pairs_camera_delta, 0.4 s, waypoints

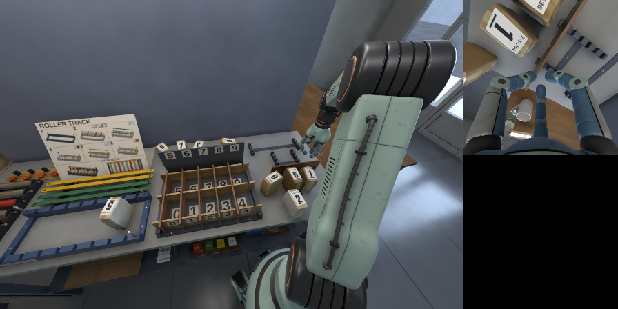R 364 -8 721, 0 73 68, -19 -67 72, 18, tips 0 -18 146, 14 9 146, -15 9 147. Base. Head -30 47. Camera 1528, 0 -68 -74

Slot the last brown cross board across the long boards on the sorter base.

position x=+3 y=+20 z=+23 rotation rx=+0.0 ry=+1.3 rz=+0.8 grip=+1 index index_x=+0 index_y=+0 index_z=+0 middle middle_x=+0 middle_y=+0 middle_z=+0 | base forward=+0 left=+0 turn_left=+0.0 | head pan=+0.0 tilt=-0.1
